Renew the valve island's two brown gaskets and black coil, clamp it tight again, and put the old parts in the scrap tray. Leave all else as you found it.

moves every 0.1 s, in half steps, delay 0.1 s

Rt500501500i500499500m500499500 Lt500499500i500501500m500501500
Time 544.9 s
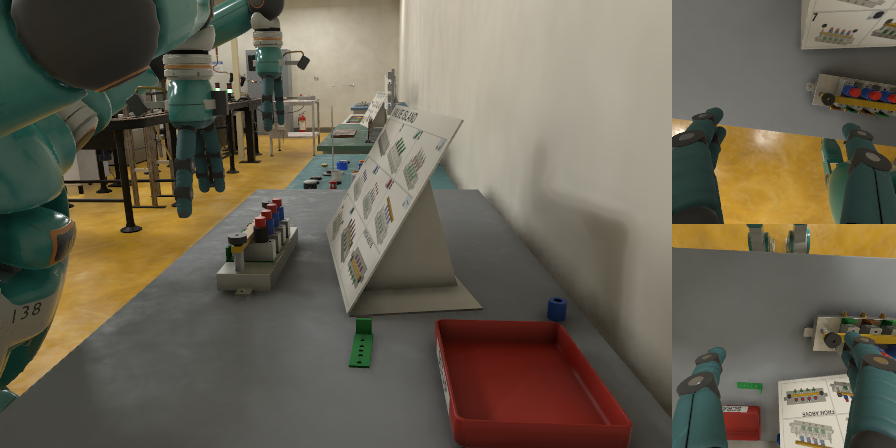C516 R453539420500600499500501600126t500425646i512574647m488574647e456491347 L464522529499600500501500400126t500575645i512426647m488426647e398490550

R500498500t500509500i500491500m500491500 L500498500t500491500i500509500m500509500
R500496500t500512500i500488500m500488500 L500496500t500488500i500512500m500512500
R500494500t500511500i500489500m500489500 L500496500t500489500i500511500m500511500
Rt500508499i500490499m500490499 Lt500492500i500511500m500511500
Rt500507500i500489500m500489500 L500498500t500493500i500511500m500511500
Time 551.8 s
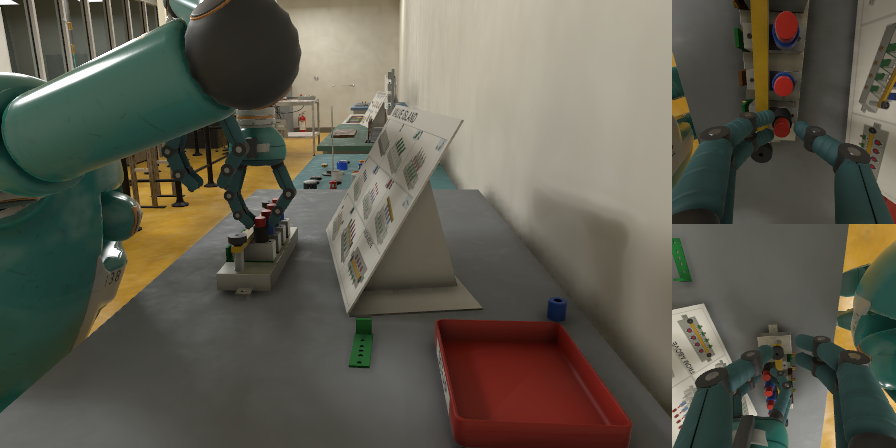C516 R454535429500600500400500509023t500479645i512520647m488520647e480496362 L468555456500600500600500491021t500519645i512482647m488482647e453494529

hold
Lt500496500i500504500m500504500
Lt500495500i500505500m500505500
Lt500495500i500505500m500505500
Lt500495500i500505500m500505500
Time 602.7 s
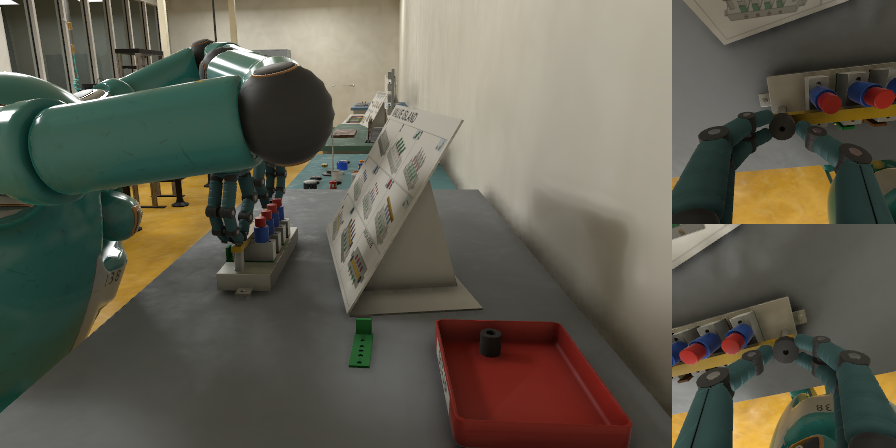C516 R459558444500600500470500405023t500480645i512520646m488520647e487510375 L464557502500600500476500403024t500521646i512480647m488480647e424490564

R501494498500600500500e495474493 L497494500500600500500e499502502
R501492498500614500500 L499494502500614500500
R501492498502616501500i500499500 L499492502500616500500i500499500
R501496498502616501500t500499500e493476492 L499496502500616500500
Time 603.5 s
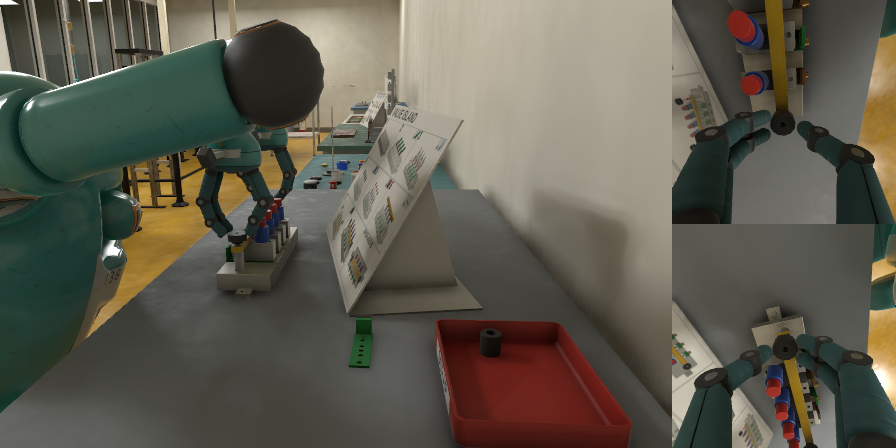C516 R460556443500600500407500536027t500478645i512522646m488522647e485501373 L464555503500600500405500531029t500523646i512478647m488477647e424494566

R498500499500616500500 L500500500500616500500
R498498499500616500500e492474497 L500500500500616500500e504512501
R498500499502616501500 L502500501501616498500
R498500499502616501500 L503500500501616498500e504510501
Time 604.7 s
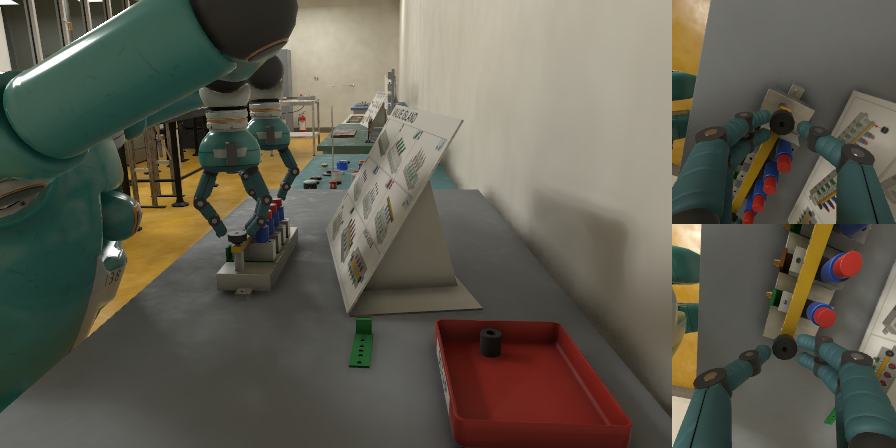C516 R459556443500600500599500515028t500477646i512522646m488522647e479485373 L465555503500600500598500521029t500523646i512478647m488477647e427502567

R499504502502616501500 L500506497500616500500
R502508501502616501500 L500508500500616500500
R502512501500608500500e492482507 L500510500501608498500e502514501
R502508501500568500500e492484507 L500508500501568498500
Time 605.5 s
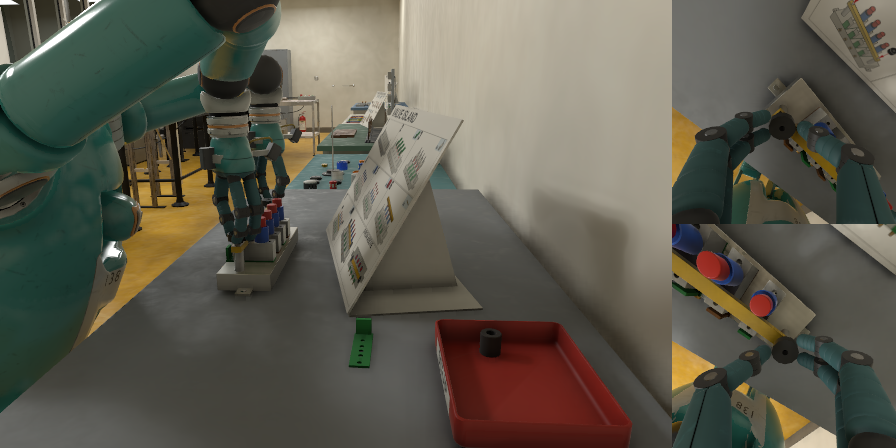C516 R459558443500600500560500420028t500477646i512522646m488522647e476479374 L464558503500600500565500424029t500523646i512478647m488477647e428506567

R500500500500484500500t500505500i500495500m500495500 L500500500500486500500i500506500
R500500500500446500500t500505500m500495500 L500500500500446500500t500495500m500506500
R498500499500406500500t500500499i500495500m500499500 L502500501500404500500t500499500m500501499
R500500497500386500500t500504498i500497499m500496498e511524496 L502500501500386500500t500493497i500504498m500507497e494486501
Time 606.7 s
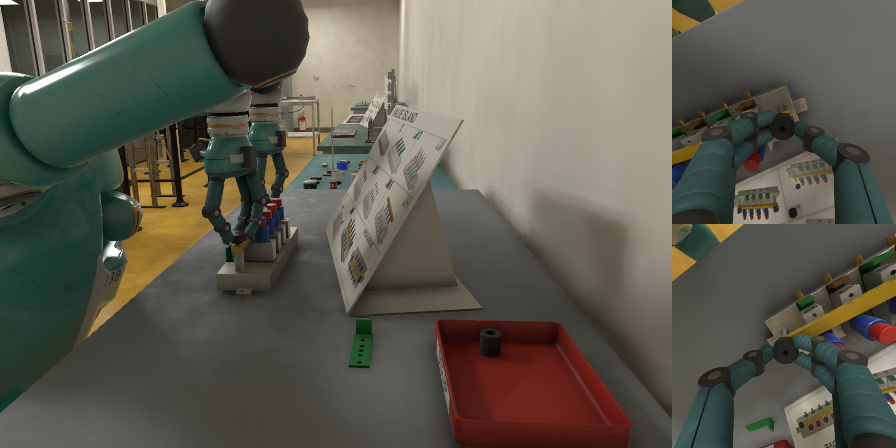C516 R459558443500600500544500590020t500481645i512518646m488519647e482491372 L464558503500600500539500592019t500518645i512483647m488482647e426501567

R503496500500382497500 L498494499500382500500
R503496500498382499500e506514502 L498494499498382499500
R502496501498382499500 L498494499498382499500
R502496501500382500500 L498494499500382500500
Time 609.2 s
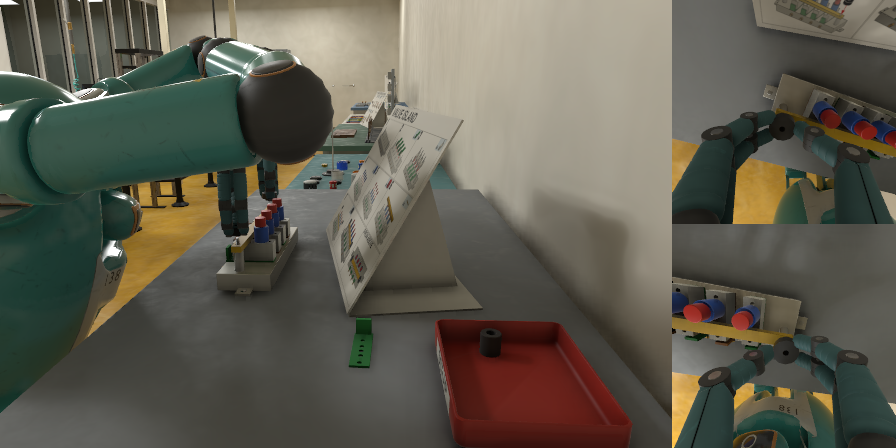C516 R459555443500600500514500401020t500481645i512518646m488519647e487509374 L465554503500600500519500402019t500518645i512483647m488482647e423488564

R533528426500512500500e476514407 L559526561500516500500
R538550420500514500500e468520398 L565550569500516500500e505530509
R535566426498516499500 L559566564501518498500e508528506
R524576450498514499500 L539576544501516498500
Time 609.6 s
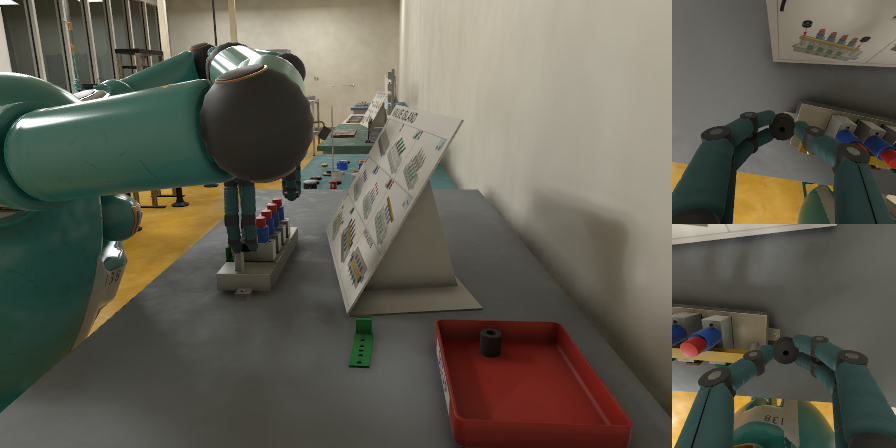C516 R466559429500600500504500400020t500481645i512518646m488519647e482511357 L476558515499600500507500400019t500518645i512483646m488482647e423493566

R511576476500510500500 L520578523501514498500
R505558494500506500500 L508562509
R501538498 L502540501
R500518500 L498520499
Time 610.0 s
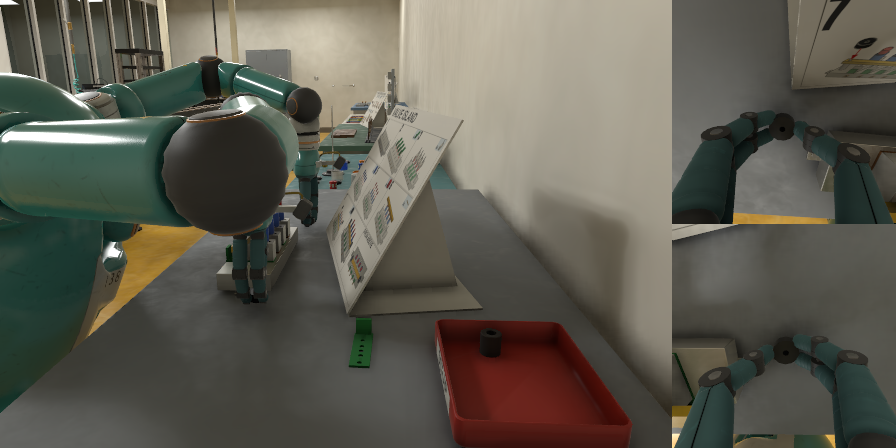C516 R469575422500600500496500400020t500481645i512518646m488519647e478519348 L482574522500600500497500400019t500518645i512483646m488482647e425499567

hold
L500500500
hold
Rt500511496i500492497m500489496 L500500500500502500500t500489496i500509497m500510497
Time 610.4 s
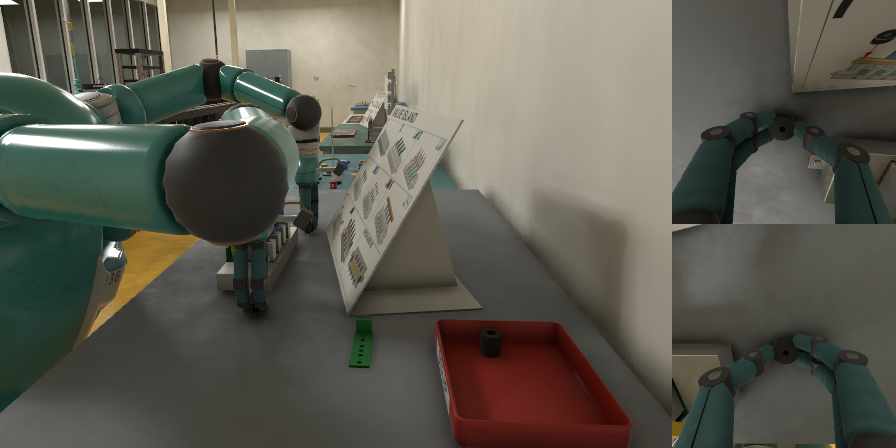C516 R469577422500600500496500400020t500481645i512518646m488519647e478520348 L482576522500600500497500400019t500518645i512483646m488482647e426500567

R500500500t500504499i500497499m500496499 Lt500496499i500503499m500503499
Rt500499500i500501500m500501500 Lt500501500i500499500m500499500
Rt500498500i500502500m500502500 Lt500502500i500498500m500498500
Rt500497500i500503500m500503500 Lt500503500i500497500m500497500
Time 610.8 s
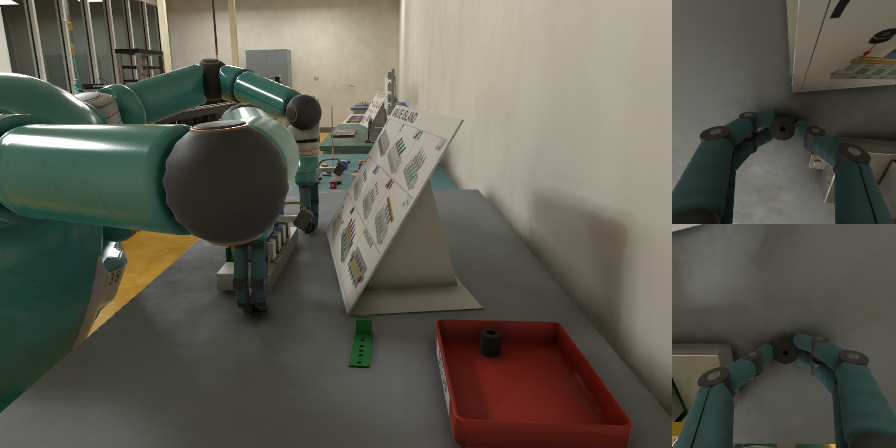C516 R469577422500600500496500400023t500480646i512519646m488520647e478520348 L482576522500600500496500400022t500520645i512482647m488480647e426500567

Rt500496500i500504500m500504500 Lt500504500i500496500m500496500
Rt500496500i500504500 Lt500504500i500494500m500495500
Li500496500m500497500
Ri500502500
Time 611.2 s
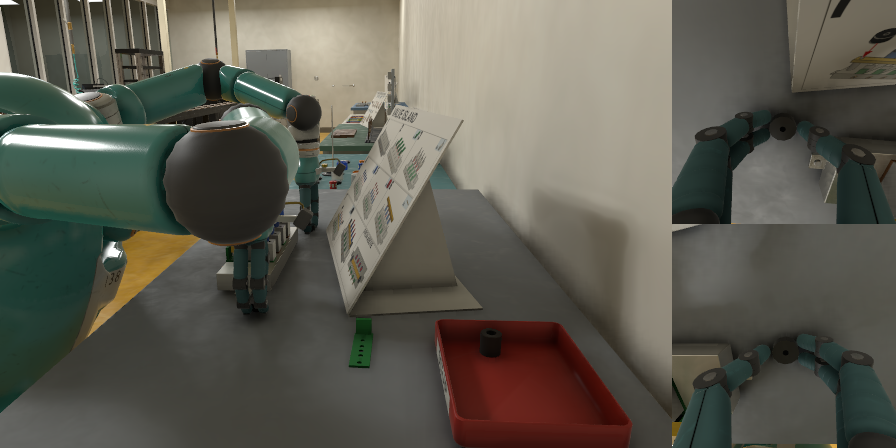C516 R469577422500600500496500400031t500475646i512523646m488524647e478520348 L482576522500600500496500400031t500524645i512477647m488476647e426501567

hold
R500498500 L500496500
R500480500500502500500 L500478500500504500500
R499458502500508500500 L500460500500512500500
R498450503500528500500 L500460500500534500500
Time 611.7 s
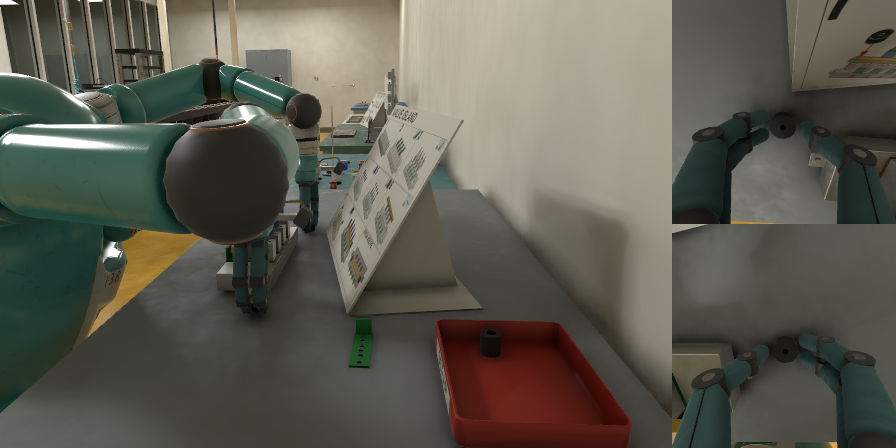C516 R469575422500600500495500400033t500475646i512524646m488525647e478520348 L482574522500600500495500400032t500525645i512476647m488476647e425500567

R495452509500552500500 L500468500500560500500e496488499
R491454524502578501500 L500474497500582500500e496488499
R483454540502598501500e518464545 L497472495500596500500
R478460551499604502500e524466560 L493474492502602501500
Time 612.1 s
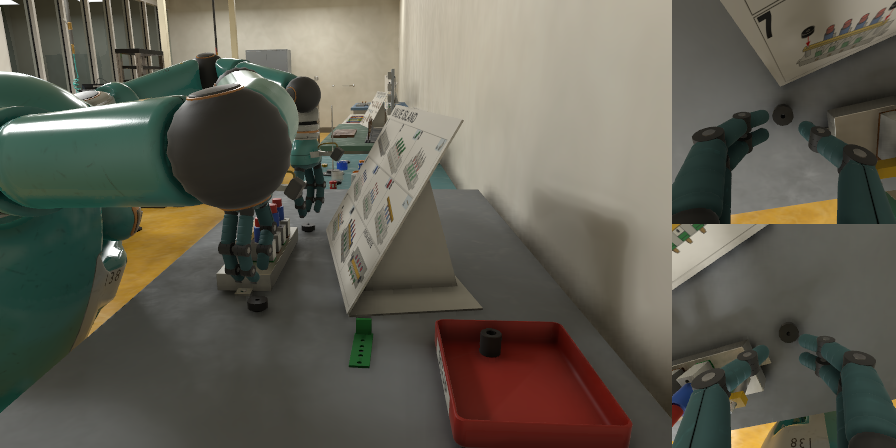C516 R468564424500600500459501409033t500475646i512524646m488525647e479513351 L482567521500600500456500410032t500525645i512476647m488476647e424497567

R474464559499606502500e523462571 L490472490500604500500
R473470563500604503500 L490476487500604500500
R472474565502600501500 L487478487500604500500
R478482554500580500500 L487480484500604500500
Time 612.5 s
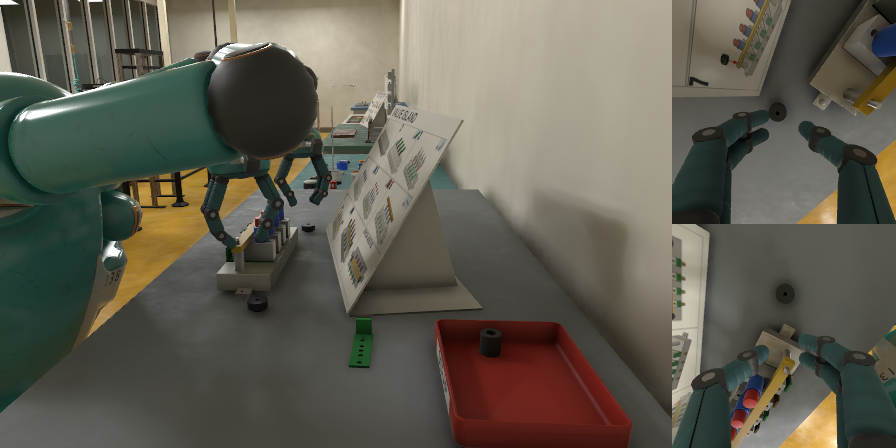C516 R463557436500600500407500464033t500475646i512524646m488525647e484505366 L480561519500600500406500467032t500525645i512476647m488476647e424496567

R485490539500558500500 L485480483500604500500e498494499
R491494521502532501500 L485482480500606500500
L482482478500604500500
L480484477500604500500
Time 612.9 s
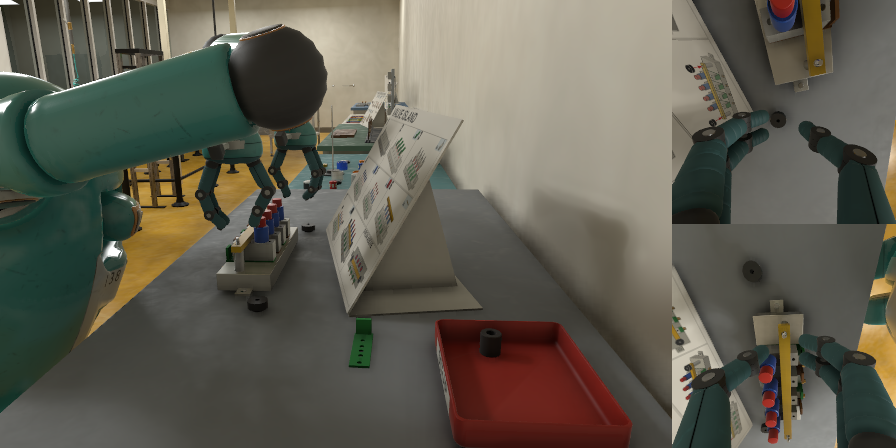C516 R459554445500600500400500509033t500475646i512524646m488525647e485501376 L477557516500600500410500544032t500525645i512476647m488476647e423496567

L482486478501604498500e502496497
L480488477501604498500
L480486477500604500500
L480488477502604501500
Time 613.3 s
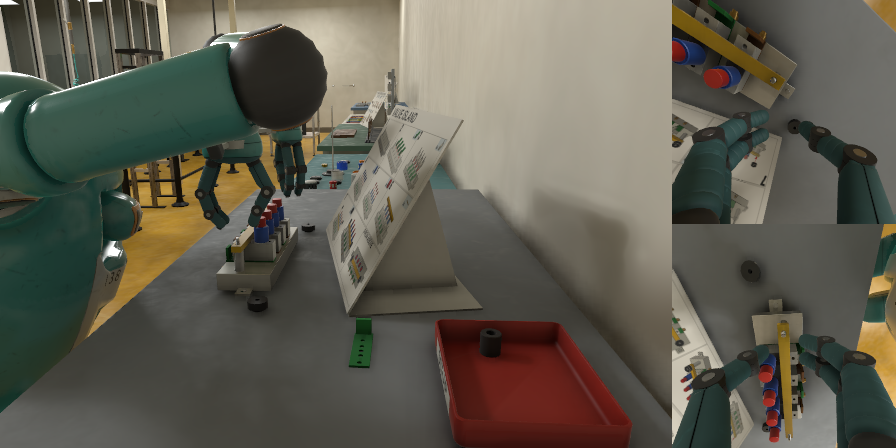C516 R459554445500600500400500509033t500475646i512524646m488525647e485501376 L472553511501600500467500594032t500525645i512476647m488476647e424496567

L480490477502604501500e508502496
L482492478500604500500e505500497
L482494481500604500500e505502497
L482496481500606500500e508506496
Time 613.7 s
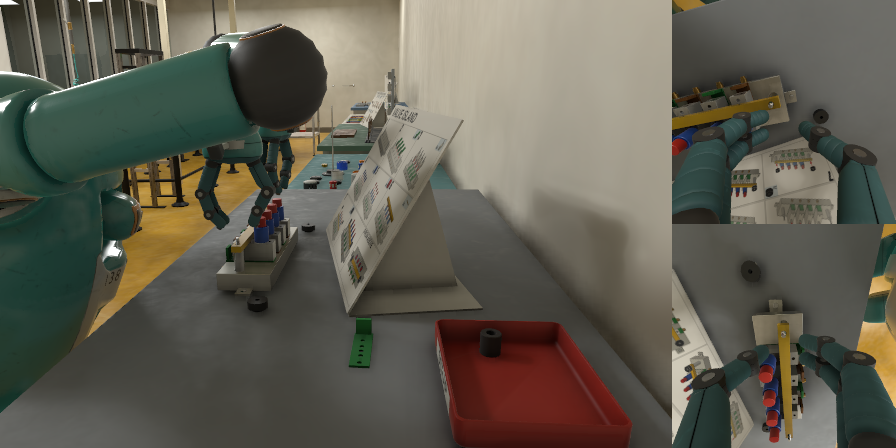C516 R459554445500600500400500509033t500475646i512524646m488525647e485501376 L468551506500600500543500590032t500525645i512476647m488476647e425497566

L484498482500604500500e508506496
L487504484500602500500e510512497
L490508487500596500500e510514497
L493508492500576500500e506510499
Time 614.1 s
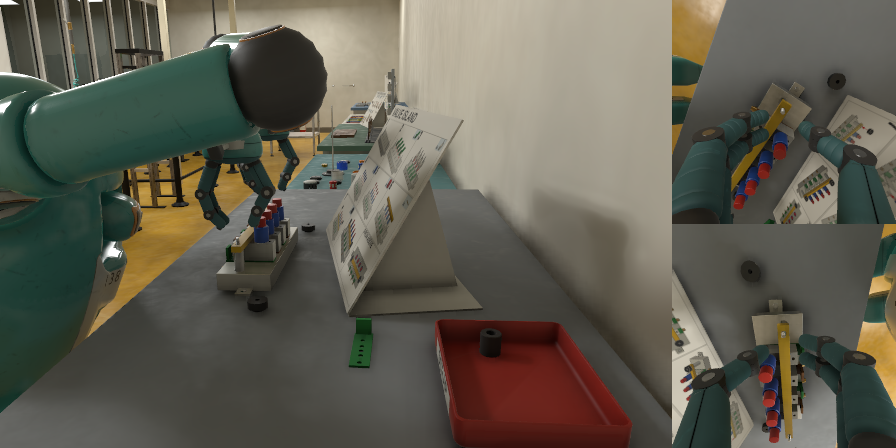C516 R459554445500600500400500509033t500475646i512524646m488525647e485501376 L465551502500600500594500534032t500525645i512476647m488476647e427499566

L497512498500554500500e504508498
L500506500500528500500e500506503
L500502500500508500500
hold
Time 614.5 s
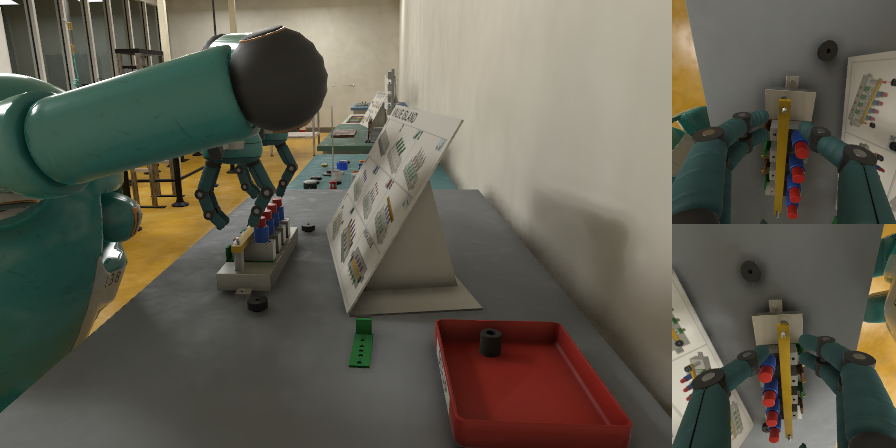C516 R459554445500600500400500509033t500475646i512524646m488525647e485502376 L464553501500600500600500492032t500525645i512476647m488476647e428500566

hold
R500522500t500503499i500497500m500497499 L500520500t500498500i500503500m500503500
R498540499t500505499m500495499 L499540502t500496499i500503499m500504499
R500544500t500502500i500498500m500497500 L499546502t500498500i500502500m500503500
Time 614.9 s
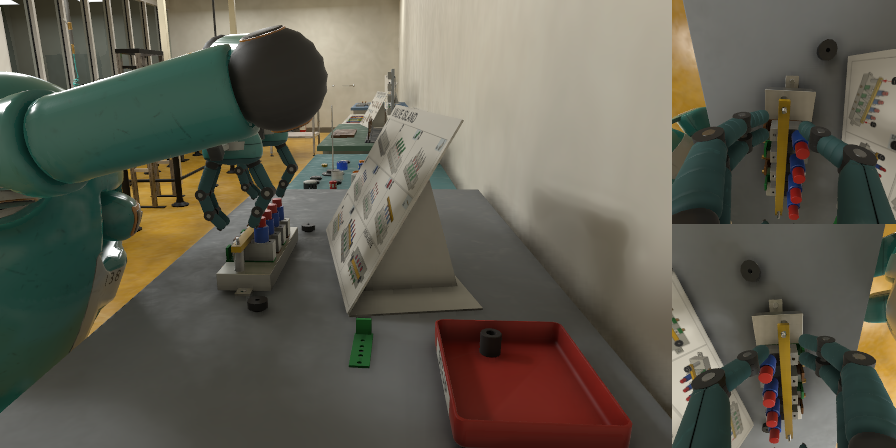C516 R459555445500600500400500509032t500475646i512524646m488524647e486502376 L464554501500600500600500492032t500525645i512476647m488476647e428501566

R502534501t500505499i500497499m500496499 L500534500t500494499i500504499m500505499
R500520500t500499500i500499500m500501500 L500520500t500501500i500499500m500501500
Ri500500501m500501500 Lt500501500i500500501m500499500
Ri500501501 Li500499501
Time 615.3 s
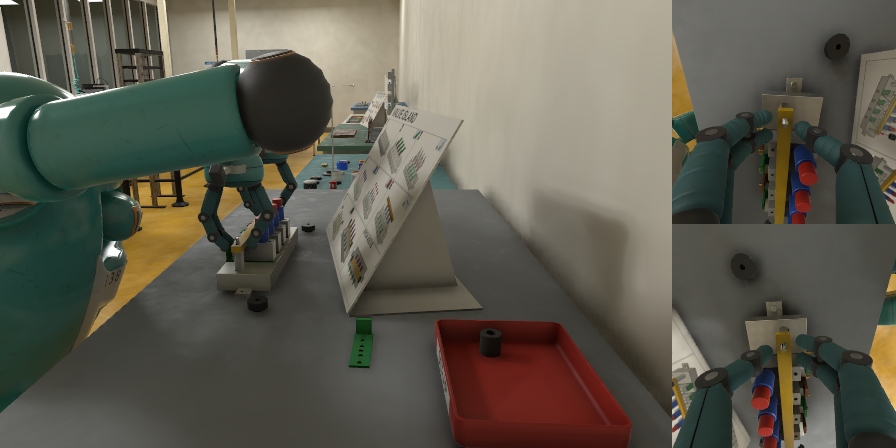C516 R459563445500600500400500509024t500479645i512521646m488520646e487507376 L464562501500600500600500492023t500520645i512479646m488480646e429505566

hold
Rt500503500i500495499m500496500 Lt500497501i500504500m500504500
Ri500494499 Li500506499
Rt500504501i500494500m500495500 Lt500496500m500505500
Rt500504500i500495500m500495500 Lt500495500i500505500m500505500
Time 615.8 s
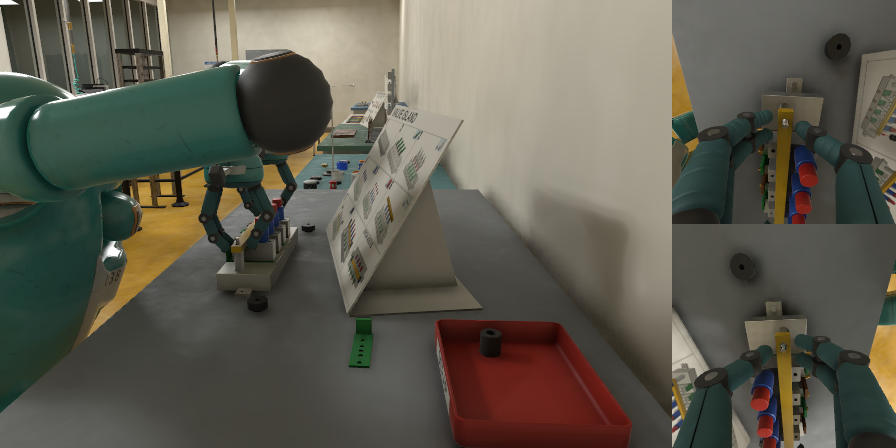C516 R459563445500600500400500509022t500479645i512518646m488519646e487507376 L464562501500600500600500492023t500521646i512481647m488481646e429505566

Rt500504500i500496500m500495500 Lt500494500i500504500m500505500
Rt500505500i500495500m500495500 Li500504500m500505500
Rt500505500i500495500m500495500 Lt500499500i500505500m500505500
Rt500502499i500498499m500498499 Lt500496498i500503499m500503499
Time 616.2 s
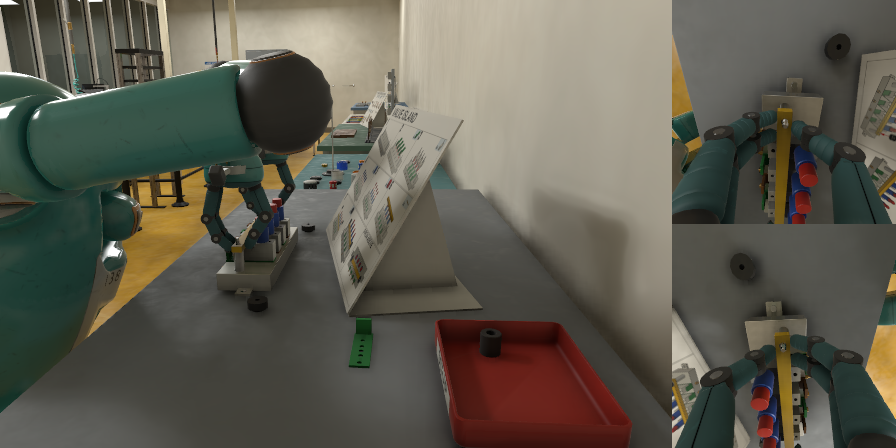C516 R459563445500600500400500509014t500483645i512514647m488514647e487507376 L464562501500600500600500492014t500516646i512485647m488485647e429505566

Rt500508496i500493497m500494497 Lt500489495i500507497m500507497
Rt500515493i500489495m500489495 Lt500482492i500511495m500511495
R500496500t500517492i500487494m500487494 L500496500t500482492i500512495m500512495
R500476500t500516493i500487494m500487495 L500476500m500513494
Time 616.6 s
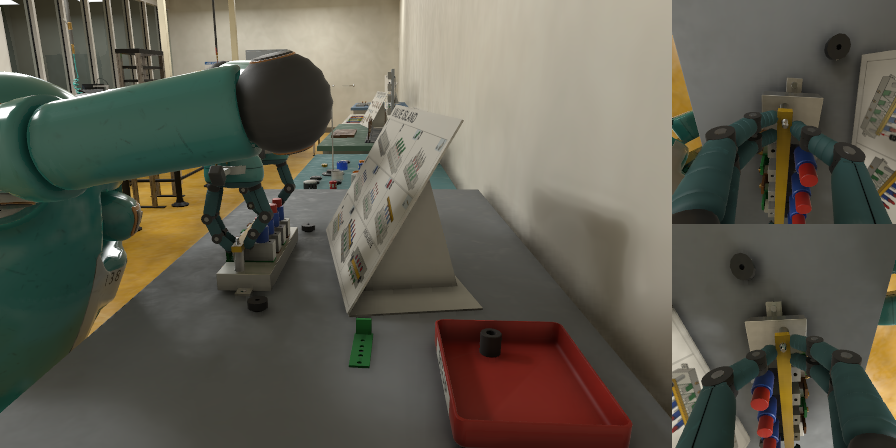C516 R459563445500600500400500509011t500485645i512513647m488513646e487507376 L464562501500600500600500492011t500515645i512487646m488487647e429505566

R498452499 L501450498i500513495
R501430496500502500500i500487495e488454493 L505428494500502500500e500464487
R506418487500504500500 L513420487500504500500
R518430468500504500500 L529432467500506500500
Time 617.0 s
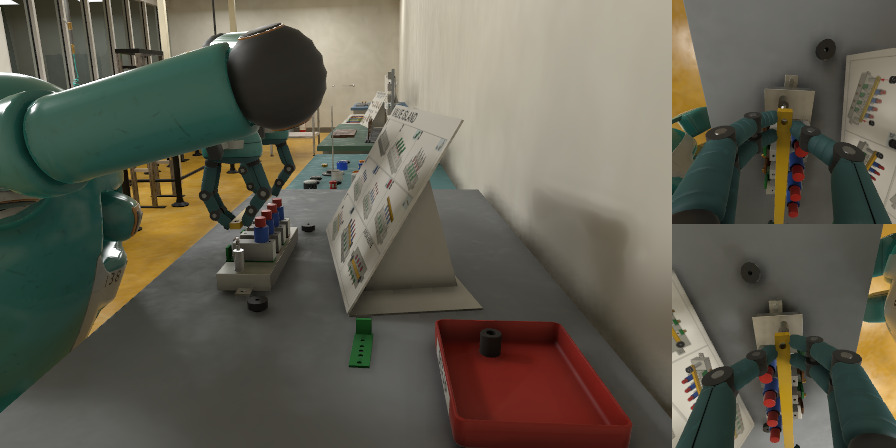C516 R460551445500600500400500510011t500485645i512513646m488513646e485501375 L465550500500600500600500491011t500514645i512487646m488487646e428500565

R532454449500506500500 L545454446500506500500
R548490433500506500500 L557488428500506500500
R554518425500504500500 L560518420500506500500e567502428
R551536423500504500500 L557536418
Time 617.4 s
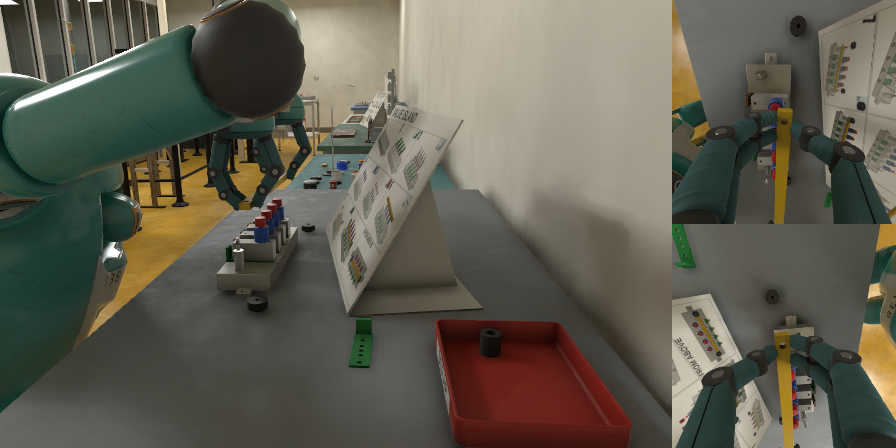C516 R467544433500600500401500514011t500485645i512513646m488513646e481498363 L475543488499600500599501486011t500514645i512487646m488487646e439497555

R543542422498504499500e462520412 L551542413500504497500
R534544418498504499500 L541546410498506499500
R527544414501504498500 L533546406
R518548412501504498500 L521548402498504499500
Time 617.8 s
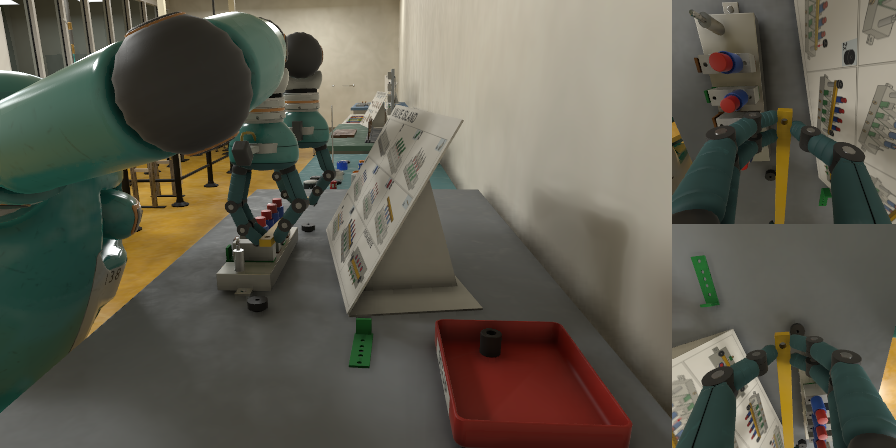C516 R476553415500600500401500517011t500485645i512513646m488513646e473502343 L485552470499600500599501483011t500514645i512487646m488487646e451500538

R509544411501504498500 L512544400500504497500
R500544413500504500500 L504544401498504499500
R494544414500504500500 L498544402498506499500e523520416
R495544419501504498500 L497546406e516518421
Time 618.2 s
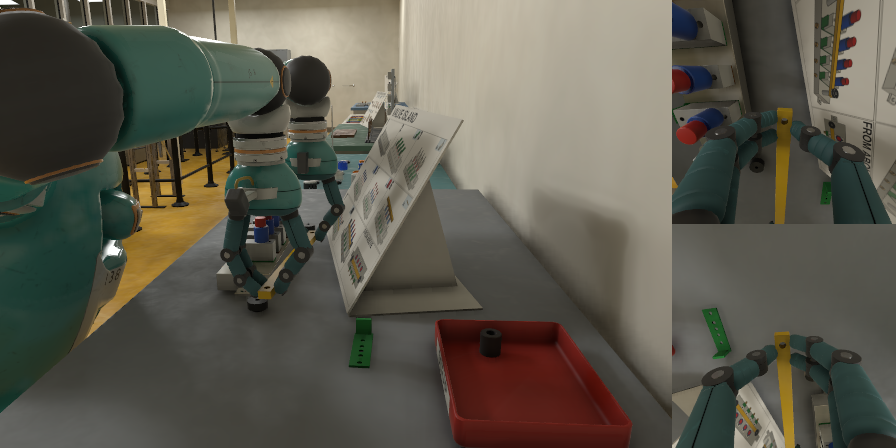C516 R477563395499600500402499520011t500485645i512513646m488513646e456504326 L488562449500600501598501480011t500514645i512487646m488487646e459505520

R494544429501504498500 L496544415498504499500e511522427
R496546453 L497544439497504500500e507526449
R499544479500502500500 L499544466e504524472
R501540498 L500542484
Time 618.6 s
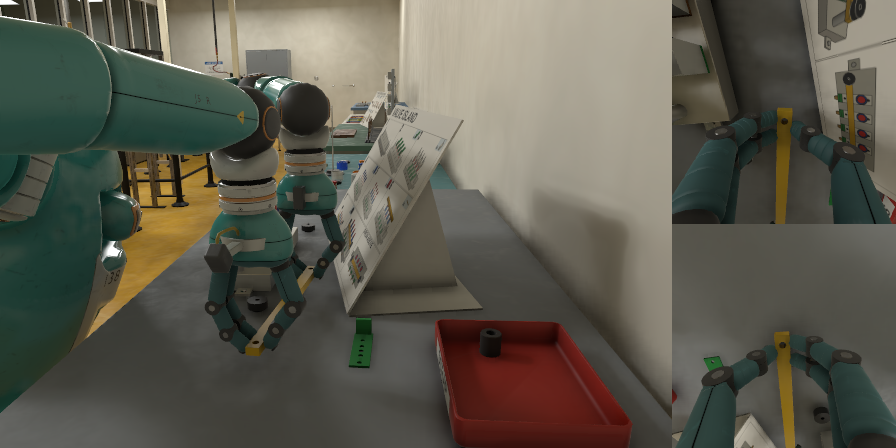C516 R475572381499600500403499523011t500485645i512512646m488513646e440500317 L488571435500600501597501478011t500514645i512487646m488487646e462510505

R501534506501500498500 L498534493
R499522507 L497520495
hold
R502504507
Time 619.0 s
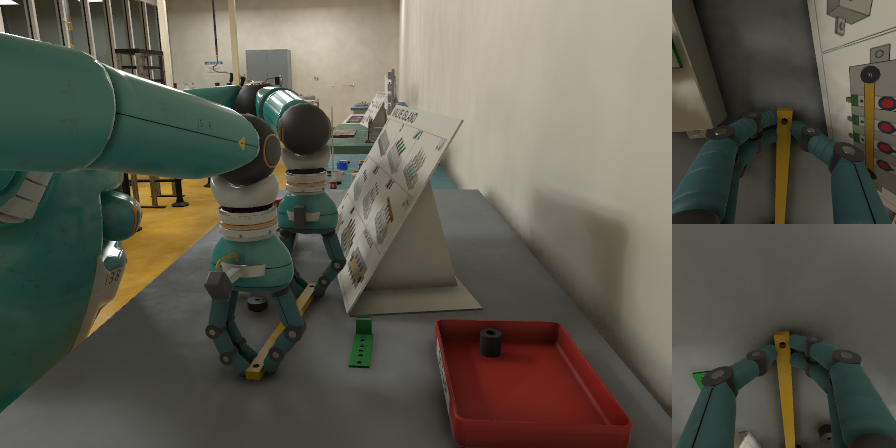C516 R475578380500600500403500523010t500485645i512512646m488513646e441501317 L488577434500600501597500478011t500514645i512487646m488487646e462514503

hold
Rt500512495i500491496m500491496 L497504495t500488495i500510496m500510496
Rt500504499i500497499m500497499 Lt500496499i500503499m500503499
Rt500499500i500501500m500501500 Lt500501500i500499500m500499500
Rt500498500i500502500m500502500 Lt500502500i500498500m500498500
Rt500497500i500503500m500503500 Lt500503500i500497500m500497500
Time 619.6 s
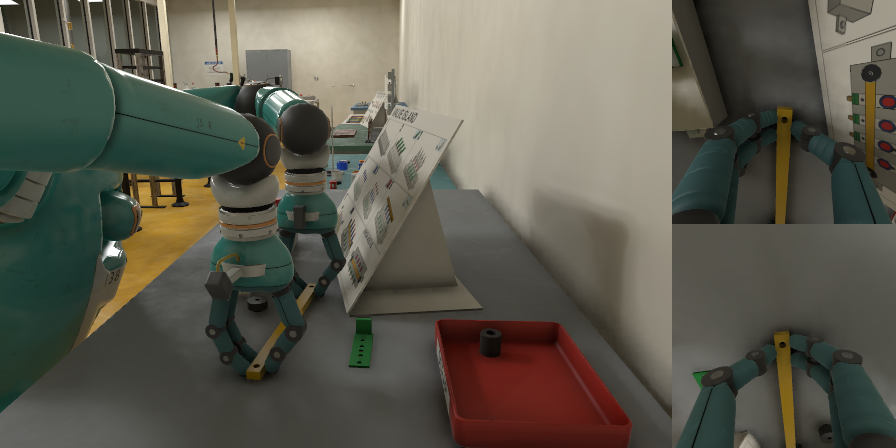C516 R475578380500600500403500523013t500483645i512513646m488514646e441501317 L488577434500600500597500477013t500516645i512485646m488486646e462514503

Rt500496500i500504500m500504500 Lt500504500i500496500m500496500
Rt500493500i500508500m500508500 Lt500507500i500493500m500493500
Rt500493501i500509501m500508501 Lt500508500i500492500m500492500
Rt500493501i500509501m500508501 Lt500507500i500493500m500493500
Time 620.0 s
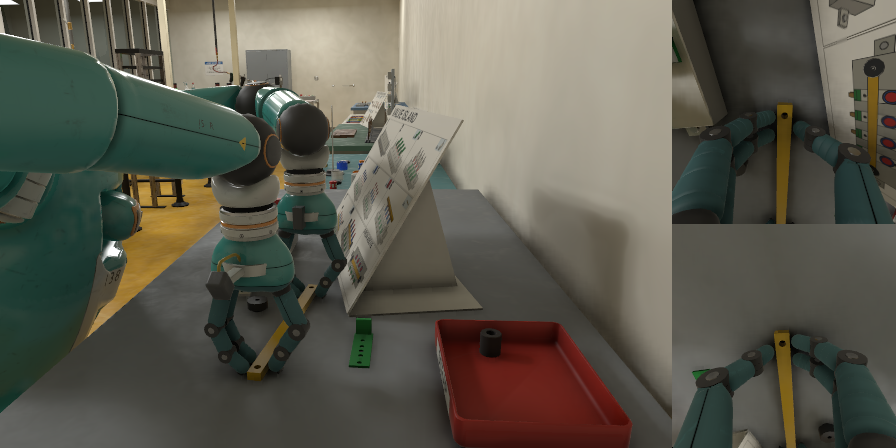C516 R475578381500600500403500523022t500479645i512518646m488518646e441501317 L487577433500600500597500477022t500520645i512481646m488481646e462514503

Rt500495501i500507501m500506501 Li500494501m500495501
R499500502 L500500503
R499482502500504500500t500503499i500499500m500499500 L500482503500500500500t500494499i500504500m500504500
R500464503500510500500t500511497i500492498m500492498 L499458502t500486496i500510497m500510497
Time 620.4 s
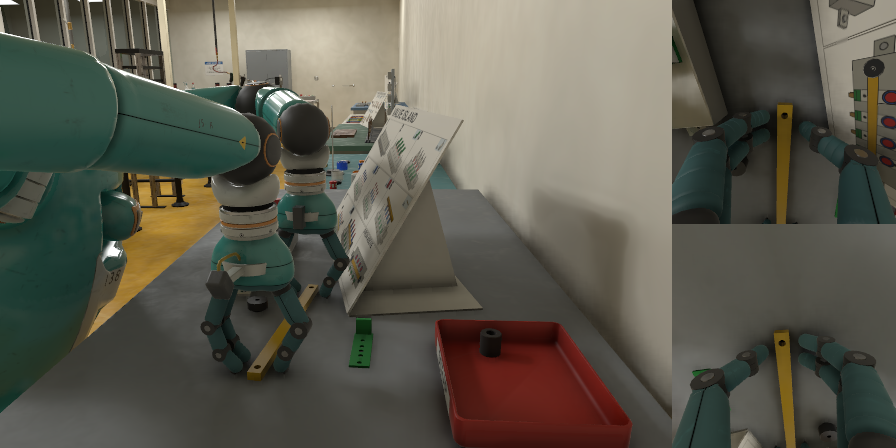C516 R475577381500600500403500524034t500474646i512525646m488524647e441501317 L487576434500600500597500477033t500525645i512476647m488476647e462514503

R499460504500528500500t500518494i500486496m500486496 L495426506500498500500t500482494i500514496m500514496
R497468508500552500500t500500501i500500501m500500501 L492406517500494500500t500503502i500499501m500499501e492448517
R494472513502574501500i500504502m500504502 L479404540500490500500m500494502e487440543
R493472522502588501500 L465416561500490500500t500511504
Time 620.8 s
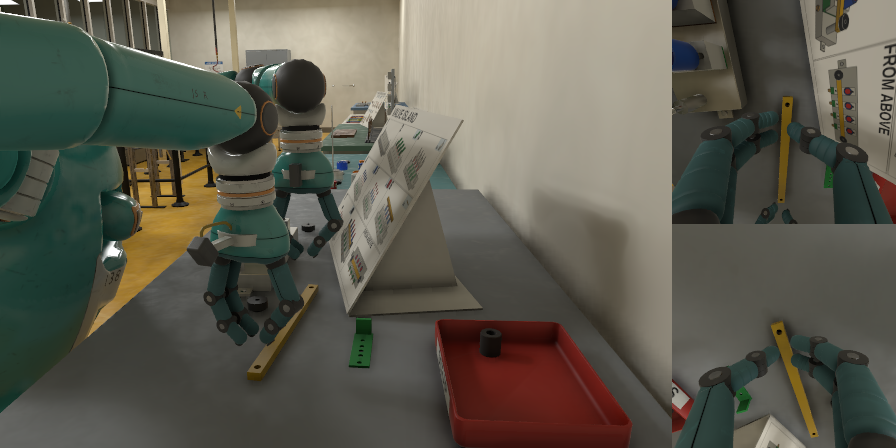C516 R475569382500600500414500551016t500484643i512517645m488517645e440500317 L486560436500600500598500480014t500515643i512484645m488484645e461506505

R491470528500596500500 L453436582500492500500
R489472530502600501500 L447460596502492501500
R489472530502600501500e524498514 L445480599500492503500i500499500e466486601
R489472530500600503500e528496517 L448490592500492503500e463488596
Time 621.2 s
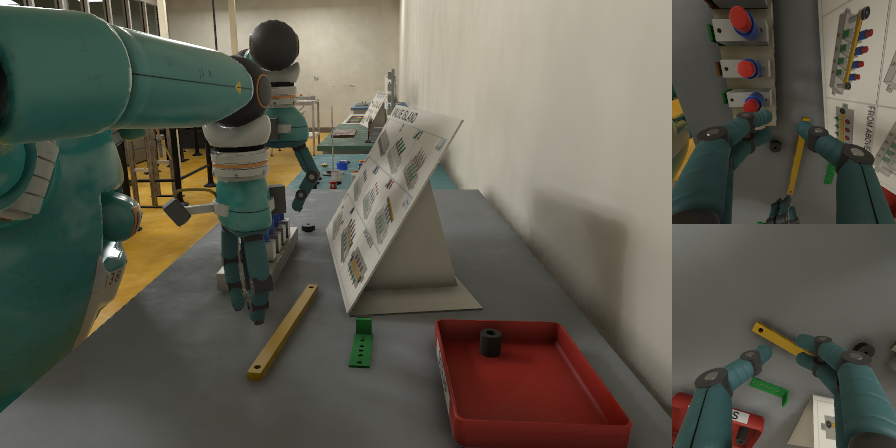C516 R473563388500600500469500595026t500478646i512521647m488521647e444501318 L476547454501600500599499487027t500523645i512479647m488479646e457498523

R491472531502600501500 L461506569500492503500
R491474531502600501500 L474520543
R489474530502600501500 L488516519502498501500
R488474531502600501500
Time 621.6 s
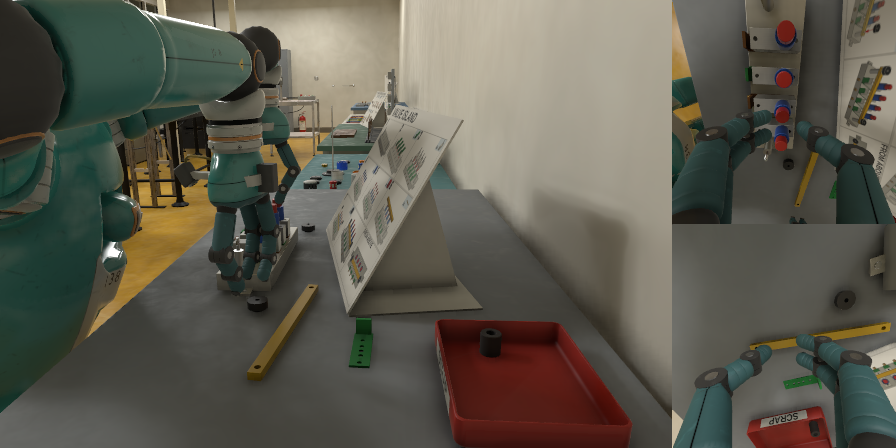C516 R471557395500600500542500591026t500478646i512521647m488521647e450500322 L468549468500600500600500491027t500523645i512479647m488479646e450498539

R488472531502598501500 L500500500
R490474533500598503500
R489476530500592503500
R490478525500580500500e521486522
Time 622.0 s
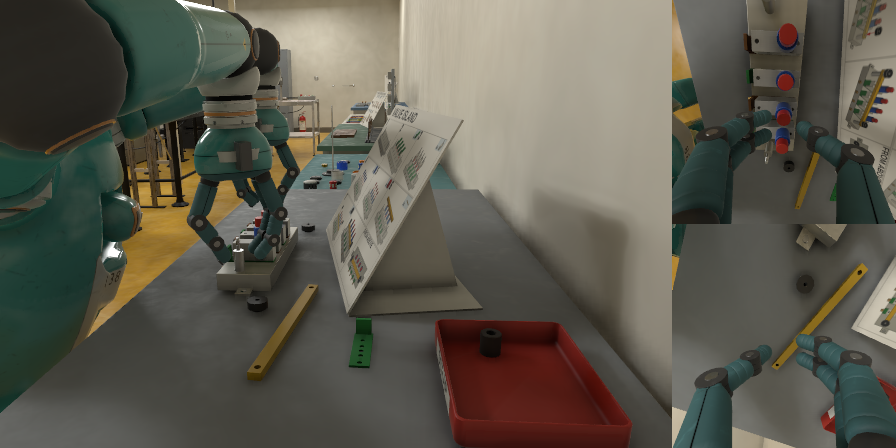C516 R468551401500600500592500540026t500478646i512521647m488521647e457500327 L468549468500600500600500491027t500523645i512479647m488479646e450498539

R493482522500570500500e517484521
R494486518502556501500
R497492510502534501500
R499496504500512500500
